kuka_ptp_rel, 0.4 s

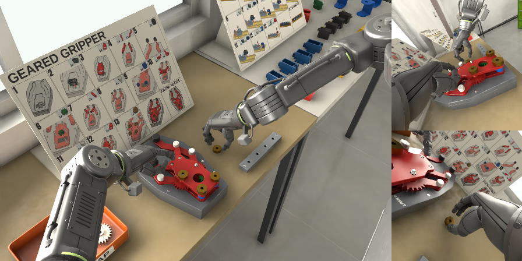R joints 91 59 -111 122 40 -58 78, 503 -204 32, 3 0 -100, 100 7 3, 26, tips 13 20 104, 20 58 105, 5 59 105, -8 34 55, -18 33 50. L joints 82 26 -95 74 132 -49 -47, 539 -17 66, -21 -25 -94, -21 95 -21, 0, tips 28 -65 79, 24 -92 102, 5 -34 54, -8 -31 49, -19 -31 46. Torso joints 605. Base. Camera 199 316 701, 40 -56 -72, -80 -59 1

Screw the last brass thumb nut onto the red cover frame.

R: PTP_REL {A1 -0.61, A2 0.17, A3 -0.04, A4 0.26, A5 -1.53, A6 0.03, A7 0.75}
R: GRIP(27.2)
R: SET_thumb({thumb_x -0.1, thumb_y -4.2, thumb_z 0.2})
R: SET_index({index_x 0.0, index_y 2.8, index_z 0.1})
R: SET_middle({middle_x 0.0, middle_y 0.9, middle_z -0.1})
R: SET_ring({ring_x -0.5, ring_y -0.1, ring_z 1.8})
R: SET_little({little_x -0.2, little_y 0.0, little_z 1.2})
